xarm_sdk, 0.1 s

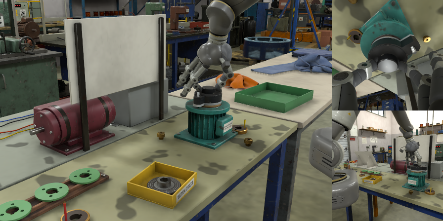R 625 215 195, 33 -2 -94, 7 100 0, 46, tips 0 -36 176, 30 99 175, 0 33 179, -30 100 175. Camera -474 720 495, 91 -29 -31, -30 -95 1
arm.set_servo_cartesian([625.2, 214.7, 194.6, 179.8, 19.4, 175.8])
arm.set_gripper_position(258)
arm.move_thumb(0.0, -36.1, 175.8)
arm.move_index(30.3, 98.9, 175.1)
arm.move_middle(0.0, 33.4, 178.8)
arm.move_ring(-30.3, 99.8, 174.7)

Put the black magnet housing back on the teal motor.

arm.set_servo_cartesian([624.3, 214.5, 197.9, 179.9, 19.3, 175.9])
arm.set_gripper_position(291)
arm.move_thumb(0.0, -40.6, 175.8)
arm.move_index(30.3, 103.1, 172.3)
arm.move_middle(0.0, 37.9, 177.8)
arm.move_ring(-30.3, 104.0, 171.9)
